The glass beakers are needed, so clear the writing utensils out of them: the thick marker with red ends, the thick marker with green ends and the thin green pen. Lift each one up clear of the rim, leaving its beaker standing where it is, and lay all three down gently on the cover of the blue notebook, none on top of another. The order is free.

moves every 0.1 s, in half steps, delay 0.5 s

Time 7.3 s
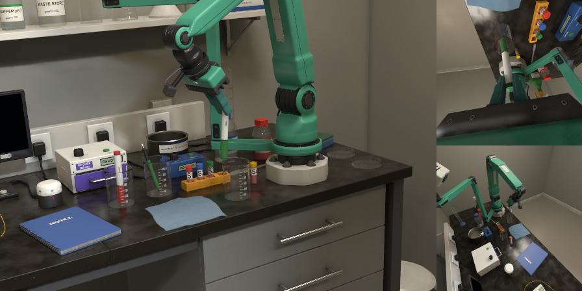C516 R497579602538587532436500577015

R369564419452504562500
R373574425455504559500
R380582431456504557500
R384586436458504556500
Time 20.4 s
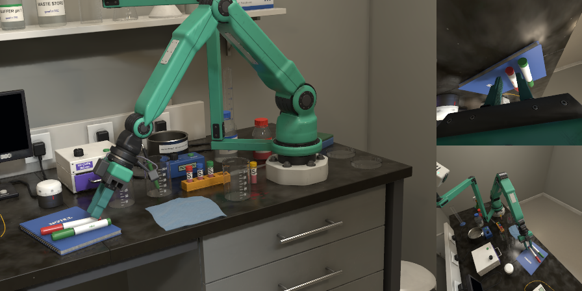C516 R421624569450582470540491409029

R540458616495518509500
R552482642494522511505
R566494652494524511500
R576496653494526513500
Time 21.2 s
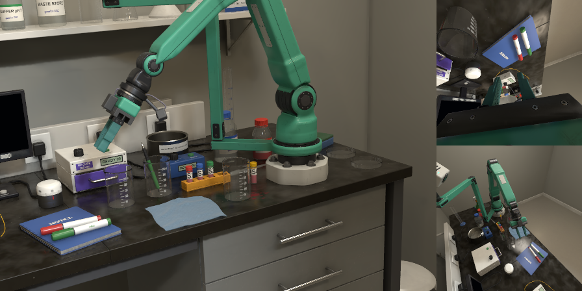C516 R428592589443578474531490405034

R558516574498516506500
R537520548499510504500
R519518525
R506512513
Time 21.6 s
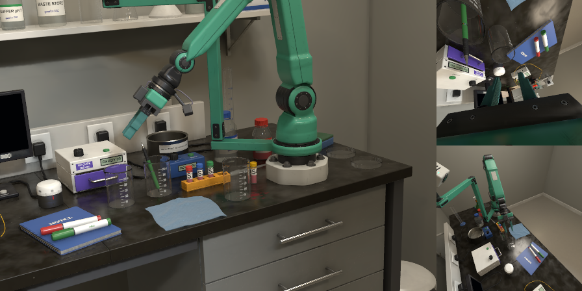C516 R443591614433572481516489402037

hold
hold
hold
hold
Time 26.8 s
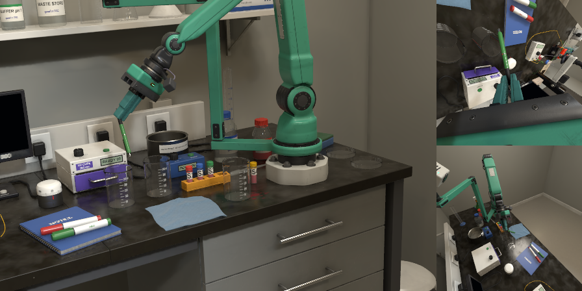C516 R432582611438576482451444433007

R462566437444582467500
R464572438446582467500
R464580436447584468500
R466582436449582469500
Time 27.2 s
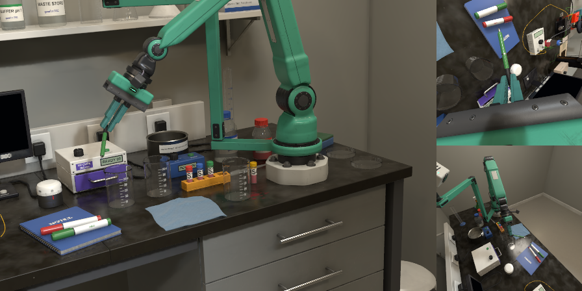C516 R425587602444581481421441482007

R469584439455580470500
R473584443459574472500
R477584448466564474500
R481580456471556478500
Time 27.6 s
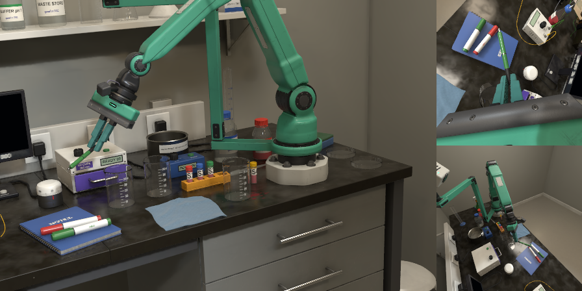C516 R418598593450584480416459536007

R485574463478544482500
R489566471483536488500
R494558481488524492500
R496550488493516496500
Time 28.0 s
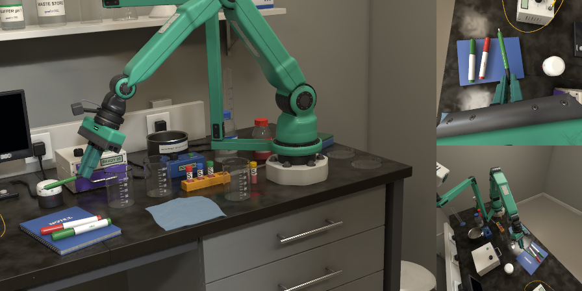C516 R413612583456587480436484575007

R498540493
R499532497
R501524498
R500516500500500500500
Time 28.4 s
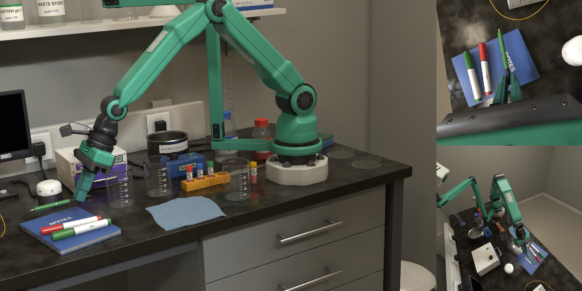C516 R411623578459589480453498588007

hold
R500504500
hold
hold
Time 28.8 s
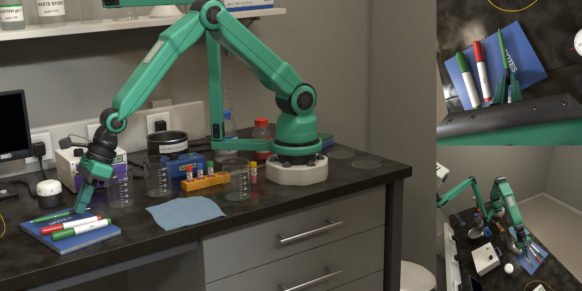C516 R411629578459589480456500590007

R500502500501500498515
hold
hold
hold
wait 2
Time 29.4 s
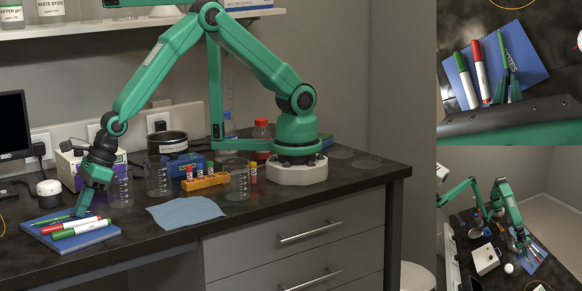C516 R411630578458589480456500590007

R500490500
R500476500
R504442501499500502540
R507404504499500504540
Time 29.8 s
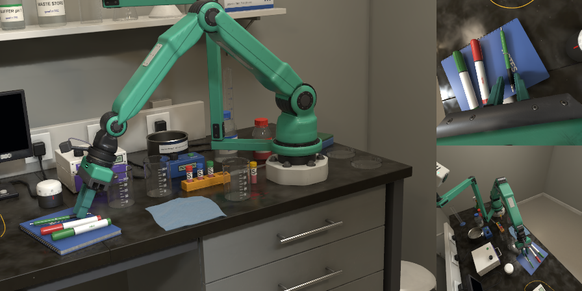C516 R411630578459589480456500590022

R515370507496500505540
R522348511495500509540
R529354514494500511521
R532378517494500511500
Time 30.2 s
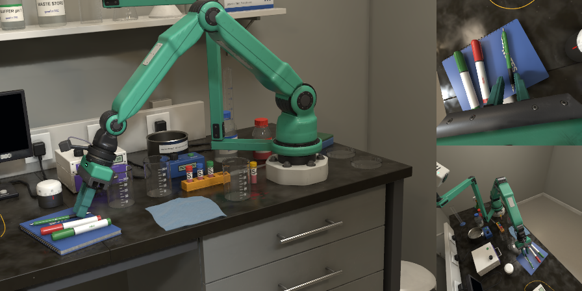C516 R411628578459589480456500590022

R534416518494500513500
R534450518494500513500
R532476517494500513500
R531490514494500511500
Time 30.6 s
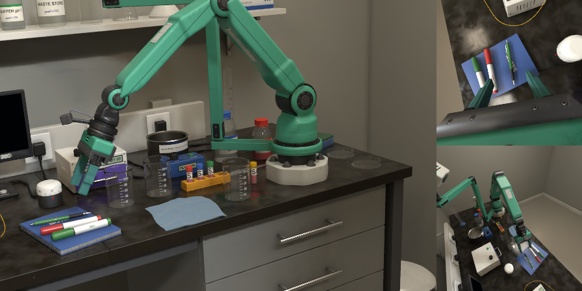C516 R413608579456587478456500590080

R527496513495500509500
R520498509496500507500
R513500506
R505500504499500504500
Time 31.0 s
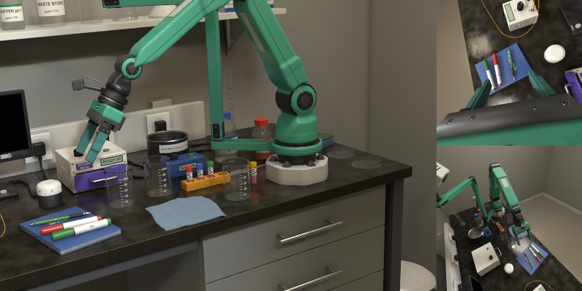C516 R420594582449582475456500590080

hold
hold
R500500500
hold
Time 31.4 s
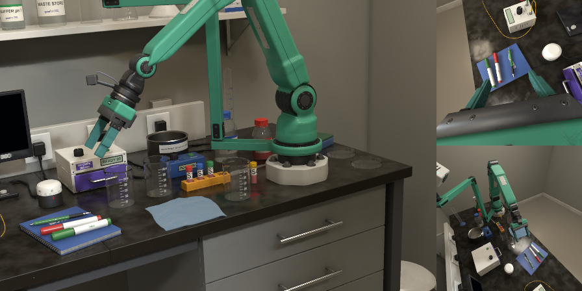C516 R423593583445579473456500590080

hold
hold
hold
hold
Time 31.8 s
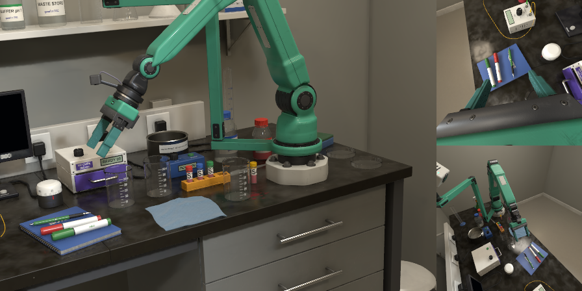C516 R423593584444579473456500590080

hold
hold
hold
hold
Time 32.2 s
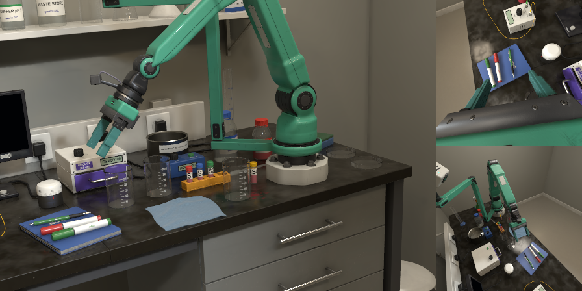C516 R423593584444579473456500590080

hold
hold
hold
hold
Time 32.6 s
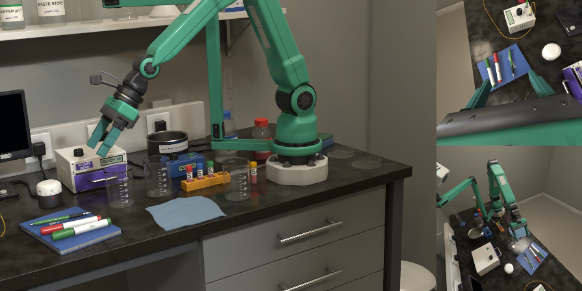C516 R423593584445579473456500590080

done
